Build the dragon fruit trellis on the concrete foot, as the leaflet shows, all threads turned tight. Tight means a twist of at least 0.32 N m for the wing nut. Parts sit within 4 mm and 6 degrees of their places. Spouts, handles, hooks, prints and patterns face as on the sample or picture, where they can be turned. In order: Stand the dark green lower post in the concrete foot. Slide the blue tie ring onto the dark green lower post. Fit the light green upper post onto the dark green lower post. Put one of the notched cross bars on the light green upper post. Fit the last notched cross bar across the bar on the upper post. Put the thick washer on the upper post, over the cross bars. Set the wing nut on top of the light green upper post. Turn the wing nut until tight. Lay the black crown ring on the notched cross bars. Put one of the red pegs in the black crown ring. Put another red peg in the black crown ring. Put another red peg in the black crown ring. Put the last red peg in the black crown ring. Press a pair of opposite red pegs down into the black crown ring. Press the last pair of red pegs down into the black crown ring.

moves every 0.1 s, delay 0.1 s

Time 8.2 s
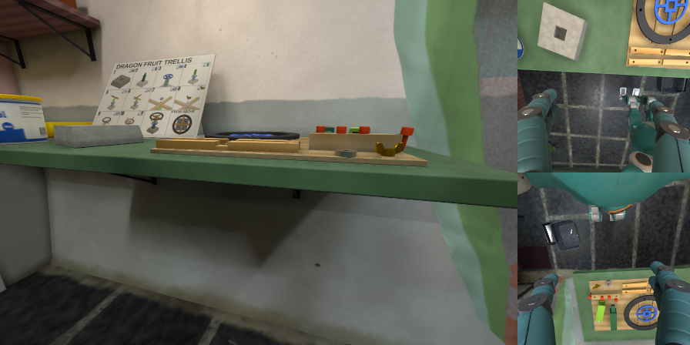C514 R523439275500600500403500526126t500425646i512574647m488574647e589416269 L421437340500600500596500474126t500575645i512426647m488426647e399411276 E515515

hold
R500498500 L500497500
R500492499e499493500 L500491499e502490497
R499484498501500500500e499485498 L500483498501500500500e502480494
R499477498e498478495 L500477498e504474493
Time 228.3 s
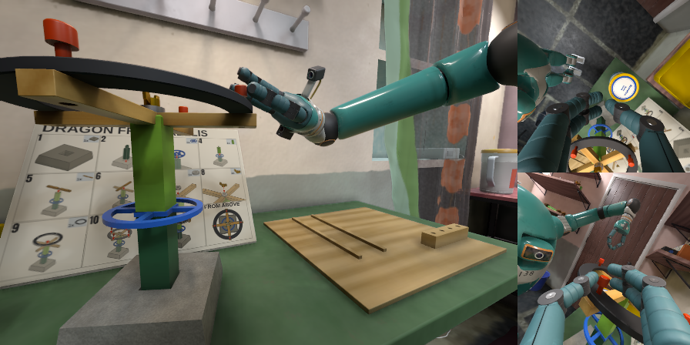C505 R497478315434486426440451563014t500484645i512514646m488516647e596462321 L425463256500600500417500556003t500511645i512491646m488491646e412410182 E460506

R504486504
R503490503
hold
R501499500
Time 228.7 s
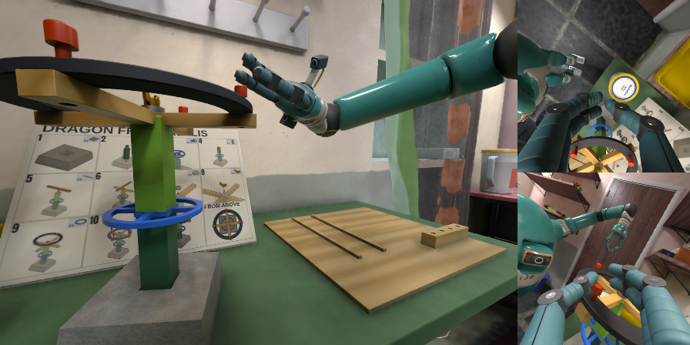C505 R499473316434486426440451563014t500484645i512515647m488516647e597460320 L425462256500600500417500556003t500511645i512491646m488491646e412410182 E460506

hold
R500500500
R499499500503500499500t500492500i500508500m500507500 L501500504t500509500i500491500m500491500
R499498500506500499500 L504502513t500513500i500486500m500487500
R499497499510500498500 L508503524500501500500m500488500
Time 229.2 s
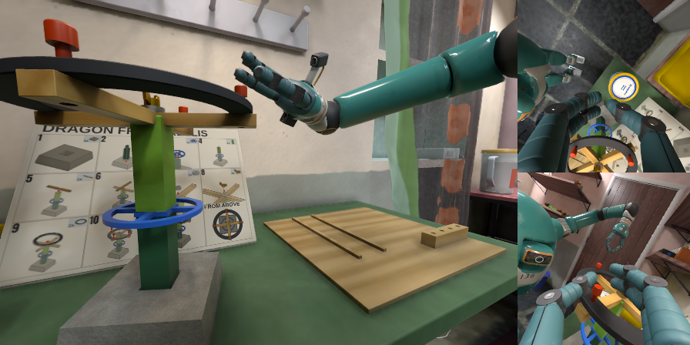C505 R499472316434489426439450562022t500480645i512518647m488519647e598460320 L425463257500600500417500556012t500515645i512487646m488486646e413410183 E460506

R498496499514501496500 L511504535500502500500
R497495498517501496500 L512504541
R497496498518499496500 L513505543500502500500t500501500
R497496498518499495500 L513505544
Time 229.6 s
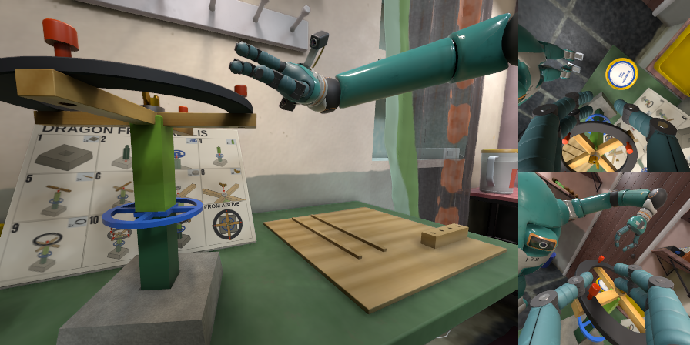C505 R498471315434509426437440550030t500476645i512523647m488522647e598457319 L430464272500600499419501558029t500523645i512477646m488477646e416410197 E460506

R497495498518499495500 L513506545501502500500e520506541
R497496497518498496500 L513506544
R497496497518497496500 L514505544501501501500
R496498497517497495500 L512507542500502500500
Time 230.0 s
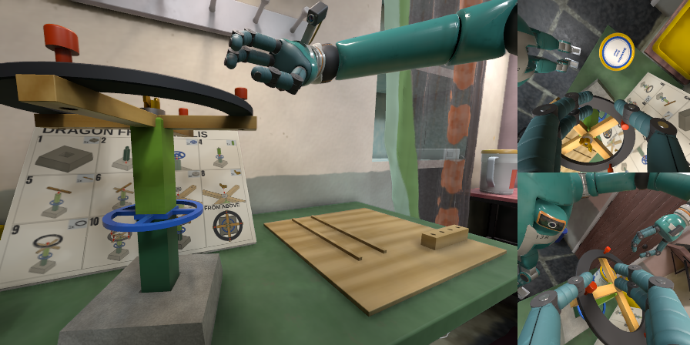C505 R496471315437533430431434530030t500476645i512523647m488522647e598454318 L436468292500600499420500560030t500524645i512477646m488477646e425414216 E460506

R496496497517497495500 L511505539
R496496497517496495500 L509506531501501500500
R497496497518495495500 L506507519
R497497497517495494500 L503506509
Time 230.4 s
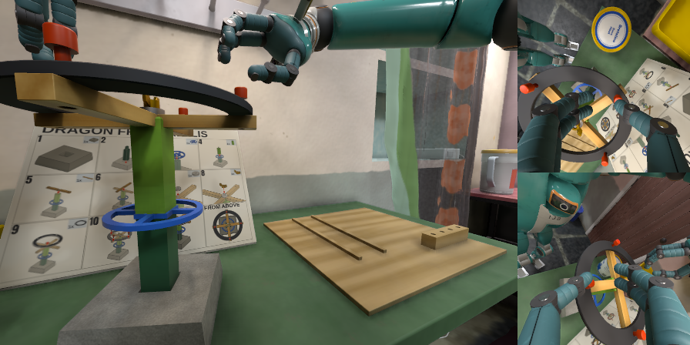C505 R495470314444555438425434508030t500476645i512523647m488522647e595451319 L441470307500600499422501562030t500524645i512477646m488477646e436422233 E460506

R496498496517494494500
R495498496516494494500
R496498496516494494500
R496499496516493494500
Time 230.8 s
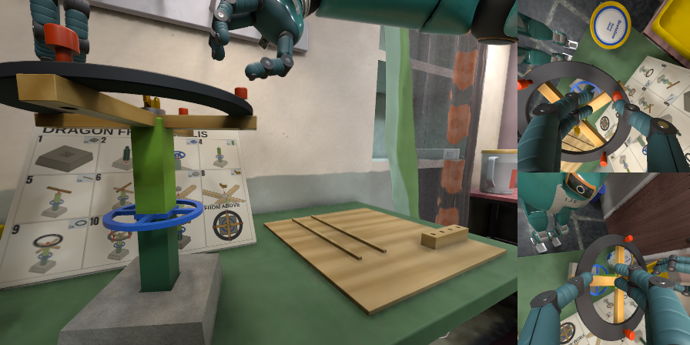C505 R494469313455574450420442485030t500476645i512523647m488522647e589448321 L441472309500600500422500562030t500524645i512477646m488477646e437424235 E460506

R496499497516493493500e483488503
R496499496515493492500e481486502
R496500496515492492500
R496500496515492492500
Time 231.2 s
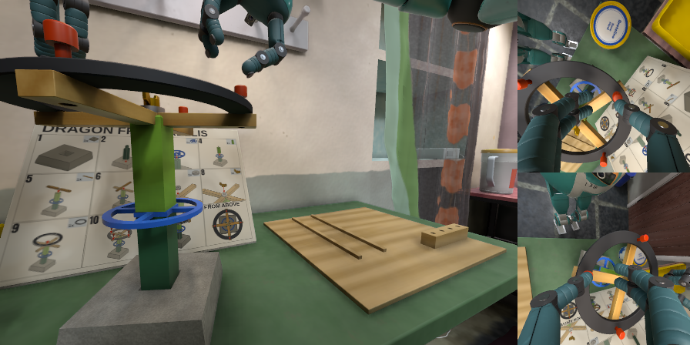C505 R492469312469589465418457463030t500476645i512523647m488522647e581442322 L441471309500600500421500562030t500524645i512477646m488477646e437424235 E460506

R496501496514492492500
R496501497514492491500
R496502497514491491500
R497503497513491491500
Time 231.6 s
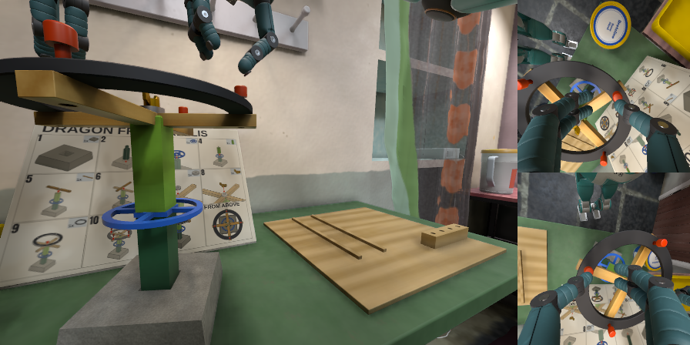C505 R491469311484597483419478445030t500476645i512523647m488522647e572438323 L441471309500600500421500562030t500524645i512477646m488477646e437423235 E460506

R498504497512492491500
R498505498510494492500
R498506499506496494500e489492497
R499504499503497497500 L500500501
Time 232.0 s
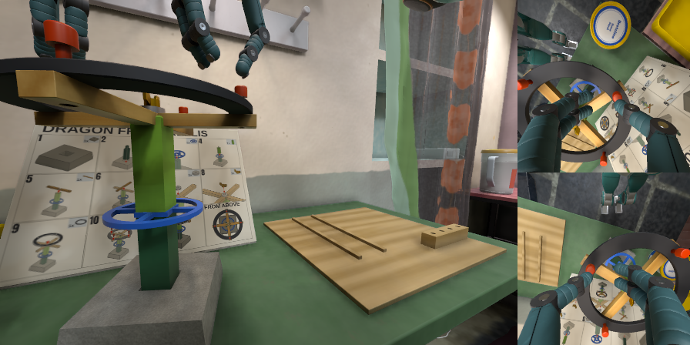C505 R490471310498600499425497434030t500476645i512523647m488522647e563434323 L441471309500600500421500562030t500524645i512477646m488477646e437424235 E460506

hold
R501501500
R500500501500500500500
R500500500
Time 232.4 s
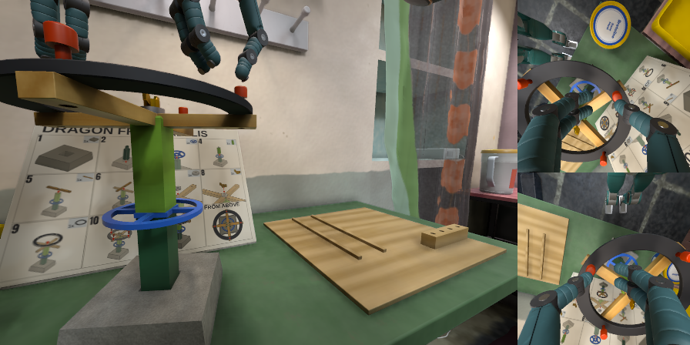C505 R490472310499600500426500433030t500476645i512523647m488522647e562433322 L441471309500600500421500562030t500524645i512477646m488477646e437424235 E460506

R500501499 L500501499
R499502498501499499500 L499503498500501501500
R499504498 L499504498
R499505499 L499505499
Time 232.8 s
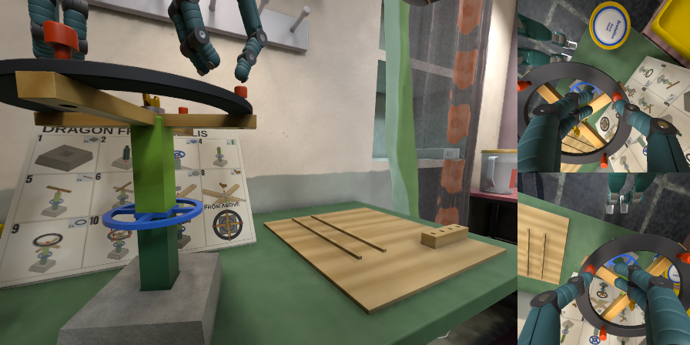C505 R490473310500600501426501432030t500476645i512523647m488522647e561433322 L441472309499600500422500563030t500524645i512477646m488477646e436424235 E460506

R500506500 L500506500
R501506501 L500506500
R501506502500499500500 L500505500500498500500
R500506503499498500500 L500507499500497500500
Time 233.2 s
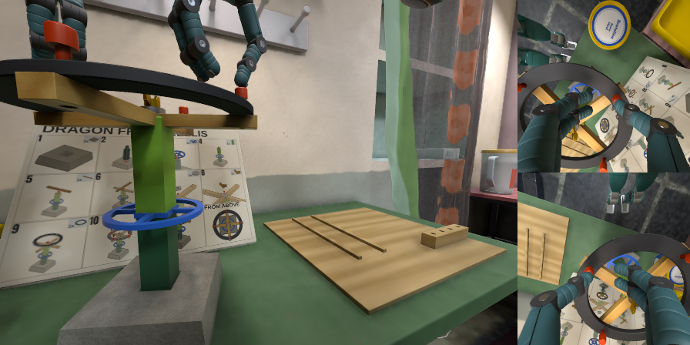C505 R490475310500600501427501432029t500476645i512523647m488522647e561434322 L441474308499600500422499562030t500524645i512477646m488477646e435424234 E460506

R499507504499497500500 L501507499499497500500
R499508505 L500507499499498500500
R500508504500499500500t500499501 L500508500t500501501
R500508502 L500508500500499500500
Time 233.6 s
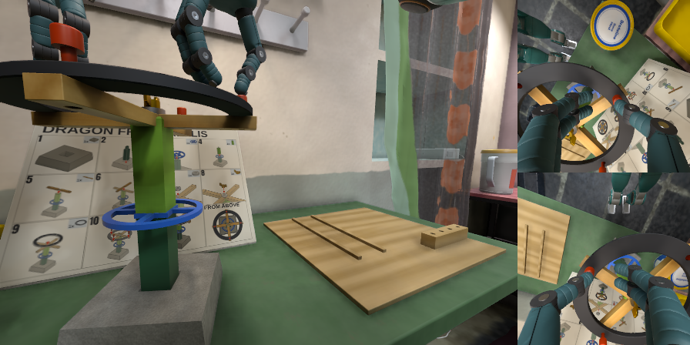C505 R490477311501600501429501430029t500477645i512523647m488522647e561435323 L441477308499600500419499559030t500524645i512477646m488477646e435424234 E460506

R499508501 L500507500
R499509501 L501508500499500499500
R499510501 L501510501
Rt500498502
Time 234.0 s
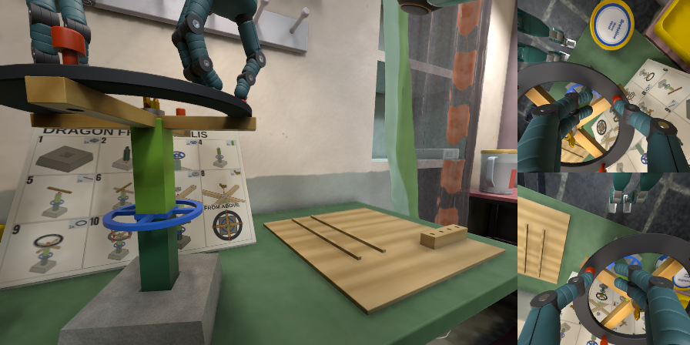C505 R490478312501600502429502430029t500477645i512523647m488522647e561435324 L441478308498600501419498559030t500524645i512477646m488477646e434424234 E460506

hold
hold
R499500501 L501500500t500502502
R498491503t500497503 L502491498
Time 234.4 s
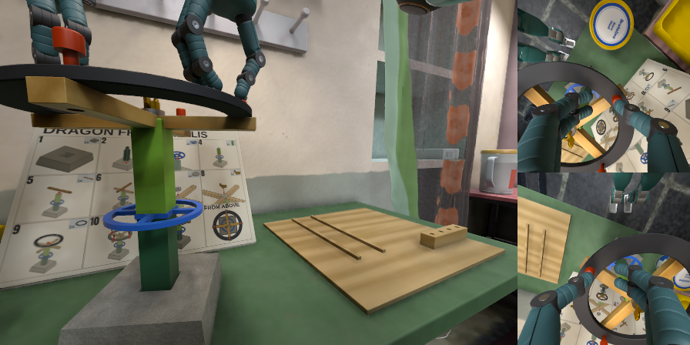C505 R490478312501600502429503430029t500477645i512523647m488522647e561435324 L441478308498600501419498559030t500523645i512477646m488477646e434424234 E460506

R493483513t500497502 L509483487499501499500
R486478522499501502500t500499500 L518478474500501499500e499474475
R477486528t500501499e481490495 L527486466500501499500t500499499
R470496532500502500500e473492495 L531496465499501499500
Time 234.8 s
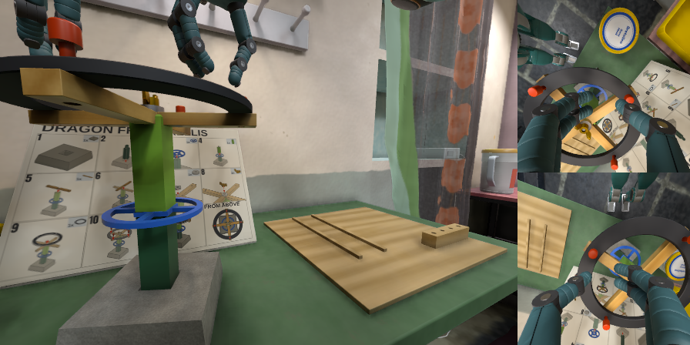C505 R485471318500600500428500430031t500474647i512523647m488522647e558434323 L446470300499600500420499559031t500525647i512477646m488477646e434417228 E460506

R464499533t500501499e465498496 L534499468499502499500
R462501531500502500500t500501499 L536499471
R463501526500502501500 L537499474500501500500
R466503520501502501500 L535501478
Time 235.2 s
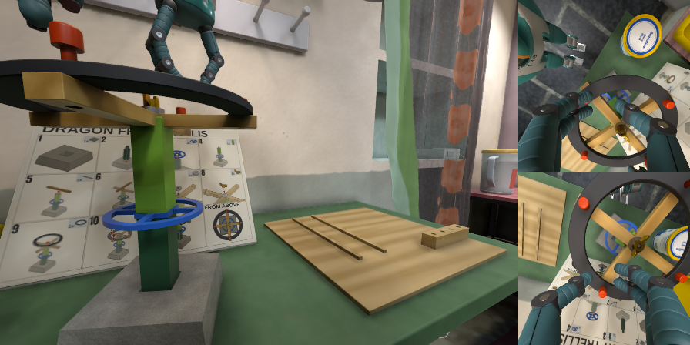C505 R470470332500600500426500432030t500476646i512523647m488522647e543432321 L462470286499600500421499561030t500524646i512477646m488477646e435409217 E460506

R473505513 L526503486499501499500
R483507507 L515506494499501499500
R492505504 L507505498
hold
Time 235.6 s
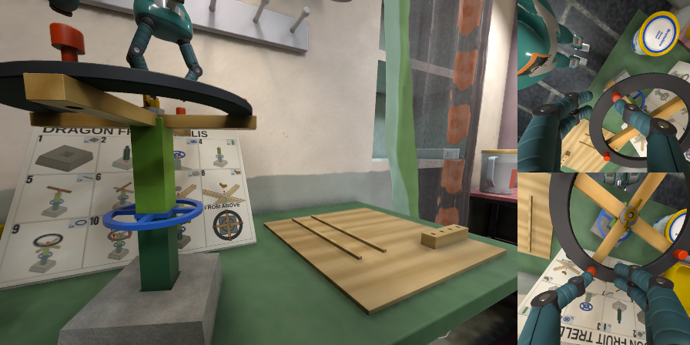C505 R460472337500600501426500433029t500476645i512523647m488522647e530434318 L472471281499600500422500562030t500524646i512477646m488477646e437406215 E460506

hold
hold
hold
hold
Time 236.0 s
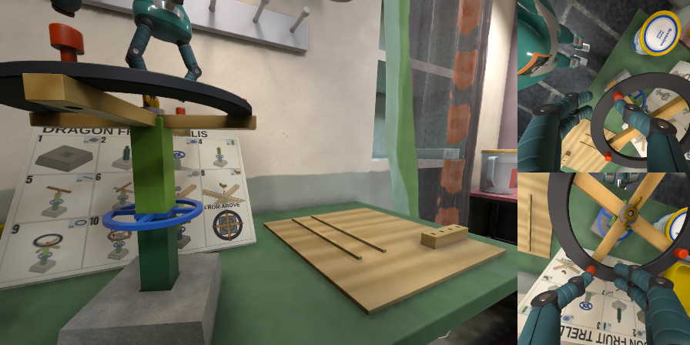C505 R460472337499600501425500433029t500476645i512523647m488522647e529435318 L472471281500600500422500562030t500524646i512477646m488477646e437406215 E460506

L500501501
R500502500 L500501501
hold
hold
hold
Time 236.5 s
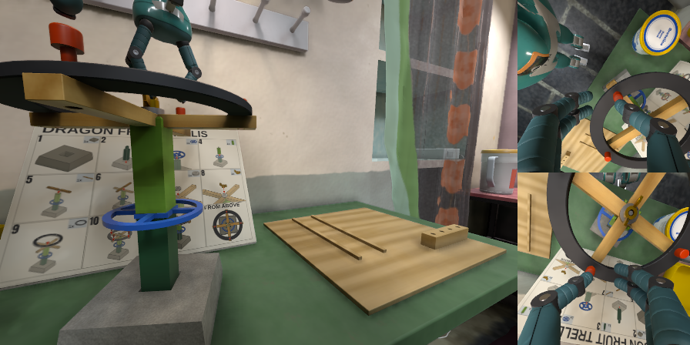C505 R460473337499600501425500433029t500476645i512523647m488522647e529435318 L472471281500600500422500562030t500524646i512477646m488477646e437406215 E460506

R498501500499499499500 L499503500
R497503500499498499500 L498505499501500500500
R498506500 L498506499
R500506501 L500506500
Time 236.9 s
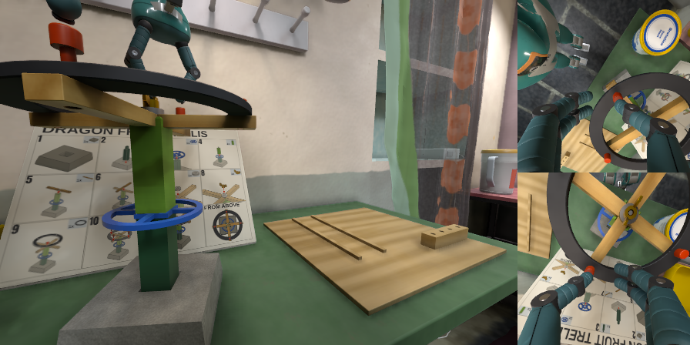C505 R459473337500600500426500432029t500476645i512523647m488522647e528435318 L472473281500600500422500562030t500524646i512477646m488477646e437406215 E460506

R500506501 L501506501
R500506500 L500506501
R500507500 L499507500
R499507502 L499508501
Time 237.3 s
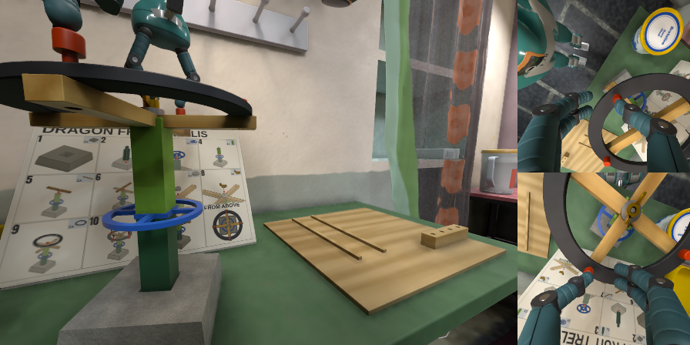C505 R459475337500600500427500432029t500477645i512523647m488522647e529436319 L472475281500600501422499562030t500524645i512477646m488477646e436406215 E460506

R499508502 L500508501
R500508502t500498501 L500508501
R500508501 L500508501
R499508501 L500508500
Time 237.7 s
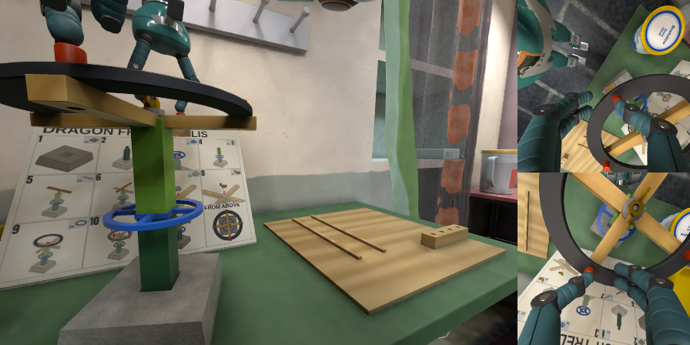C505 R459477338501600500427501432028t500477645i512523647m488522647e529437319 L471477282499600501422499562030t500524645i512477646m488477646e436407216 E460506

R499509501t500498501 L500509500
R500510501 L500510500
R500510501 L500510501
Rt500496502 Lt500502502
